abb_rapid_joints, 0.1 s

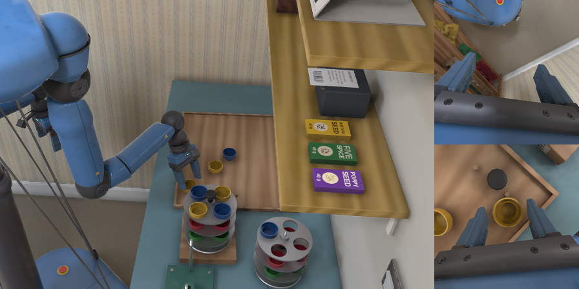R joints -3 -2 107 -21 -103 -97, 427 -274 897, 3 -34 -94, -100 -9 0, 62. L joints -5 -43 139 0 -95 5, 181 207 906, 1 0 -100, 0 100 0, 94. Torso joints 761. Base. Camera -373 -1149 2085, 55 52 -65, 71 -70 5
T_ROB_R: MoveAbsJ [-3.0,-2.0,106.9,-20.6,-103.2,-97.4], vmax, fine, tool0;
T_ROB_R: g_MoveTo 62.0;
T_ROB_L: MoveAbsJ [-4.8,-43.1,138.9,0.0,-95.4,4.7], vmax, fine, tool0;
T_ROB_L: g_MoveTo 94.0;
Set_torso [760.6];
Set_base [0.0,0.0,0.0];

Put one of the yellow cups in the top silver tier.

T_ROB_R: MoveAbsJ [-3.0,-2.3,104.5,-20.4,-100.6,-96.4], vmax, fine, tool0;
